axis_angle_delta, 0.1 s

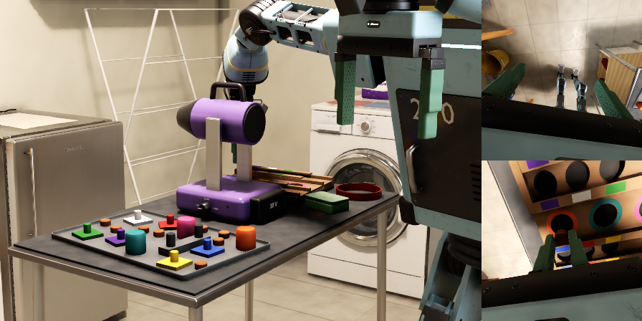R -64 -813 77, 0 1 -100, -38 92 1, 22. L 526 215 360, 0 0 -100, 0 -100 0, 110. Base. Camera 1165 781 483, -60 -78 -20, -79 61 0

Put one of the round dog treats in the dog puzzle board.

right position: -0.3 0.0 -1.8; gripper: 1.6
left position: 0.0 0.0 0.0
base: 0.0 0.0 0.0
